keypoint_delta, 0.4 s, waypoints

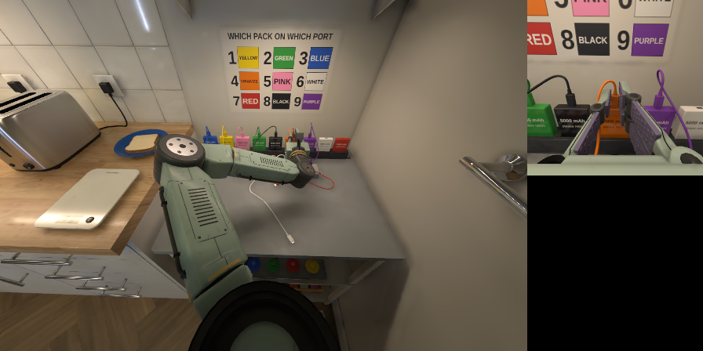R 128 401 656, 2 0 100, 100 -1 -2, 12. Base. Head 1 45. Camera 529, 0 70 71, 100 0 0

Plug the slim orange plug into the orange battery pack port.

R500502500512506499488506500 B500500500 E499500
